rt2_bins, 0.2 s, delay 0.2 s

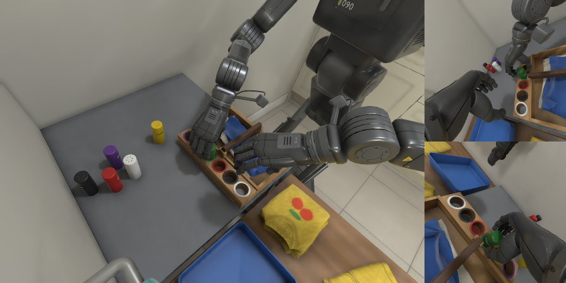R 530 26 81, 0 0 -100, 87 50 0, 46, tips 15 17 124, 21 78 125, 4 77 125, -13 78 121, -27 81 110. L 510 180 192, 12 -12 -98, -69 70 -17, 55, tips 15 -12 124, 21 -82 125, 4 -82 125, -13 -83 122, -27 -85 109. Base. Camera 764 342 608, -37 -50 -78, -86 51 8

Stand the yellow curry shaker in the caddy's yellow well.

0 128 129 138 128 128 128 121 128 128 128 128 130 128 128 129 128 128 130 128 128 129 128 128 128 128 128 128 128 108 128 128 128 128 128 128 128 128 128 128 128 128 128 128 128 128 128 128
